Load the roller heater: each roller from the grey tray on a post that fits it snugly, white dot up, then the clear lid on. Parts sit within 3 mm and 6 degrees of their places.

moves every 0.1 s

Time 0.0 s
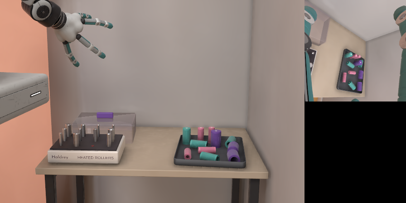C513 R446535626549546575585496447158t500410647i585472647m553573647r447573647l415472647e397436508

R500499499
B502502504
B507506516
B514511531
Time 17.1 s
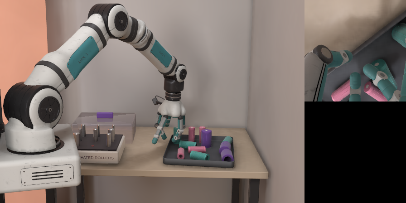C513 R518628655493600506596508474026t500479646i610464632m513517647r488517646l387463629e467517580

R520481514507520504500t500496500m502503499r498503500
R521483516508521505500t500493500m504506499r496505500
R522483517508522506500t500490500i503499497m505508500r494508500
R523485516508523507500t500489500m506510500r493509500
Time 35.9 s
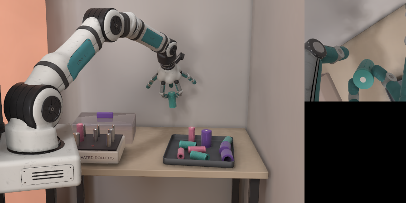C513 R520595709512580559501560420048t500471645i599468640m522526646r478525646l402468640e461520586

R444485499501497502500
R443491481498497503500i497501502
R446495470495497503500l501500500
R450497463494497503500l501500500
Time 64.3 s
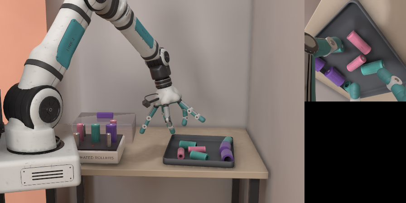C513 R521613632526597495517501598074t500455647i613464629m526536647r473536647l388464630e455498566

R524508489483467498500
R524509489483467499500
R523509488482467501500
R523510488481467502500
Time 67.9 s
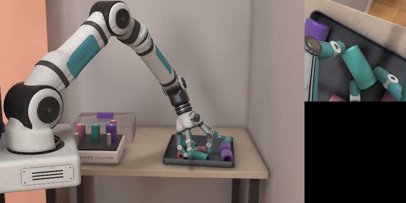C513 R543634622536589473430545555059t500462647i611464631m522531647r478530647l389464631e468515577

R499486498
R499485498l499500499
R499485498
R500487499502500502500m498499499
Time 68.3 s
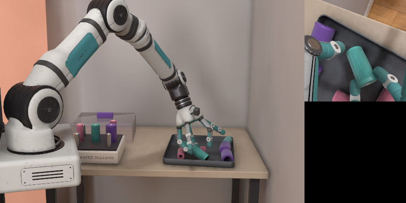C513 R542627622536589472430546554059t500462647i611464631m522530647r478530647l387463629e467512575

R502493498506500508500
R503499496510500513500
R504501496512500515500r502499499
R503501497512500515500
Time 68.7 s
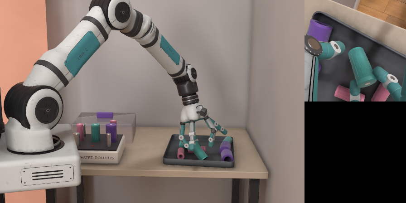C513 R543627621521596484424526559059t500462647i611464631m522530647r478530647l387463629e470510570

R502501497512500515500m498500499r503500499
R502501496509500512500
R505499495500500501500
R506497494493500491500
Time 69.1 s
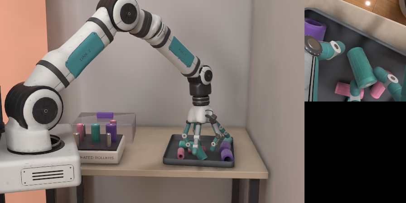C513 R545627620508600494421510561059t500462647i611464631m522530646r478530646l387463629e474511567

R506496494490500486500m498500500
R507496493489500485500r502500500
R506496493489500486500
R505496494491500487500
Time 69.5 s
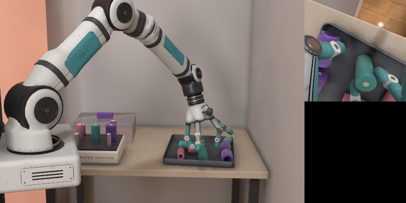C513 R548626617527594479426535557059t500462647i611464631m522530646r478530646l387463629e471511570

R503497497495500492500
Rm497500500
Rm497500501
hold
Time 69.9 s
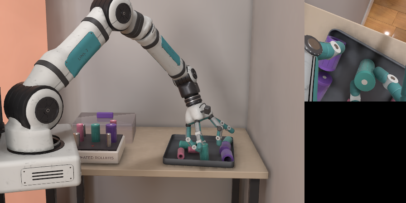C513 R549625617534591474428542555059t500462647i611464631m522530646r478531647l387463629e470511571

Rt500502500m499501500r501500500
Rt500505500m500501499r501500500
R499498499r500499500
Rt500505500r501500500
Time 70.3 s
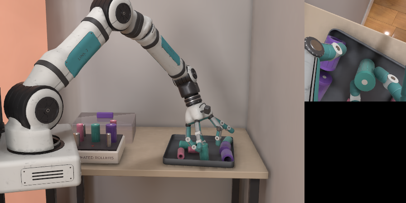C513 R549625617533591474428542555057t500466647i611464631m523531647r478531647l387463629e470511571

R497494499500499500500t500502499i501500499m497497499r502497499l502500502
R490486500500496501500t500503498i498501502m496495498r504495498l505502505
R479479501500492502500i495502504l506502505
R464475503500485503500t500503499i494502505m496495499r504496499l507502506
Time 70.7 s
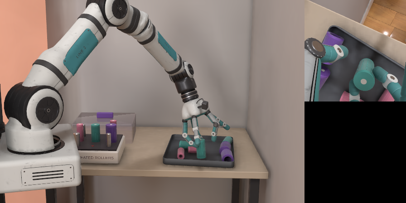C513 R545620618534591477424541551051t500470645i609465633m522528645r478527646l391465633e466506569

R452474505500480505500i495502504l506502505
R446474507500477505500t500501500i494502505l506502505
R444477507500476505500i494502504l505502504
R443478507500475505500i496501503l502501502
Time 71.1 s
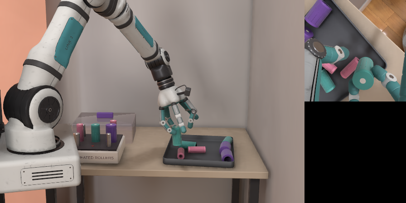C513 R522610621534593488409536522048t500472645i602467639m522525646r478526646l397467638e451493560

R444479507500474504500i499500501
R443480506501474503500i498500501
R443482506502473502500i500500499
R442483507502472502500i501500499
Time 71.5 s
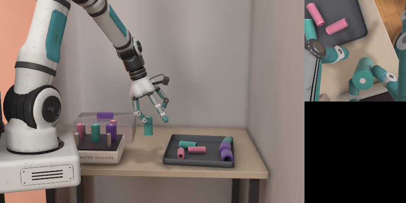C513 R498601625533595503407533485048t500472645i597468642m522525646r478526646l399468639e437485549

R442484507502472501500
R443486507502472501500
R447489507501474501500
R458496505500479501500
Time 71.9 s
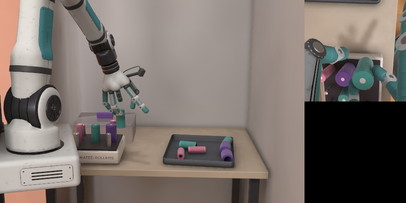C513 R476596629529594516418533453048t500472645i597469642m522525646r478526646l399468639e428481537

R472502504500485501500
R487502502
R496500500500498501500
hold
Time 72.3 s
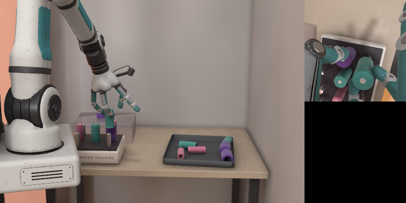C513 R465596631525595521428532439048t500472645i597468642m522525646r478526646l399468639e427481535

hold
hold
hold
R501500499
hold
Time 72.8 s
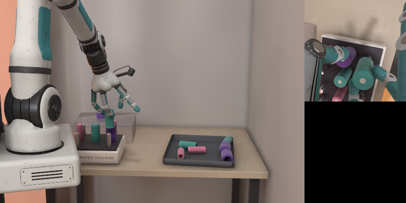C513 R465596631525595521428532439048t500472645i598468642m522525646r478526646l399468639e427481535

hold
R500507497500500502500
R499514495499500504500
R499516496
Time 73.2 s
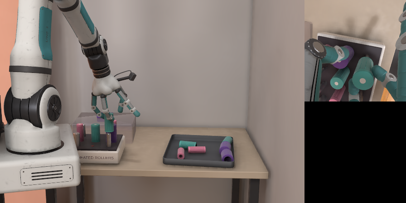C513 R465601629521596520427529438048t500472645i598468642m522525646r478526646l399468639e428481537

R499515499
R499517499
R500519499
R500518499
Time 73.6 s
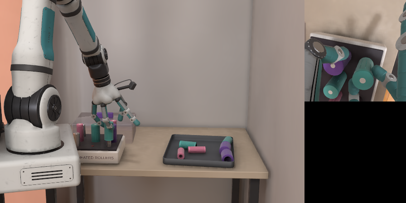C513 R465607630521596520427529438048t500472645i598468642m522525646r478526646l399468639e429482542

R500516499
R500512499
R500508499
hold
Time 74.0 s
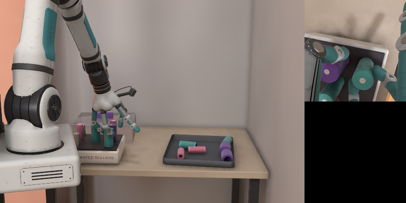C513 R465614630521596520427529438048t500472645i598468642m521525646r478526646l399468639e431483546

hold
R500499499
hold
hold
Rt500496501i507497495m498502500r502501500l496498497
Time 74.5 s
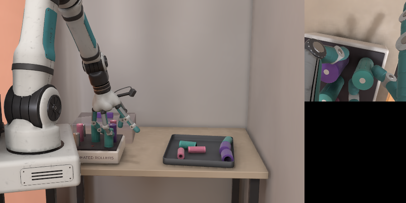C513 R465614630521596520427529438048t500472645i598468642m521525646r478526646l399468639e431483546

Rt500490501i512496490m501506500r499506500
Rt500486502i511496492m504509501r497509501l491497492
Rm504509501r497508500l494498494
Rr497506500
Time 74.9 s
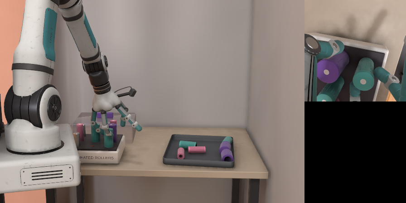C513 R465614630521596520427529438066t500459647i607465634m524533647r476533647l394466636e431483546

Ri506498495m501503500r499502500l496499496
hold
R500497499
R500486499
